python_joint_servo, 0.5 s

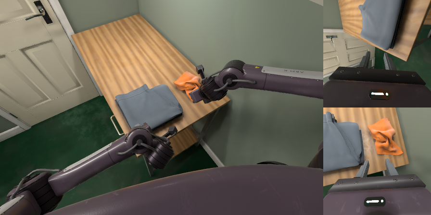R joints 68 67 -93 112 -46 -41 108, 514 -294 989, 52 -10 -85, 16 -96 21, 48. L joints 30 14 -74 103 -65 -109 63, 404 0 972, 72 23 -66, -63 -20 -75, 40. Torso joints 878. Base. Head -14 57. Camera 123 -20 1575, 52 -13 -84, -25 -97 0
right.servo_j([1.189, 1.169, -1.625, 1.951, -0.809, -0.708, 1.876])
right.gripper.move(0.048)
left.servo_j([0.519, 0.238, -1.298, 1.795, -1.126, -1.897, 1.101])
left.gripper.move(0.040)
torso.move(0.878)
base.move(0.000, 0.000, 0.000)
head.move(-0.251, 0.999)

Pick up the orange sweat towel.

right.servo_j([1.193, 1.110, -1.611, 1.848, -0.895, -0.734, 2.178])
right.gripper.move(0.051)
left.servo_j([0.519, 0.238, -1.299, 1.795, -1.126, -1.896, 1.102])
head.move(-0.252, 0.998)
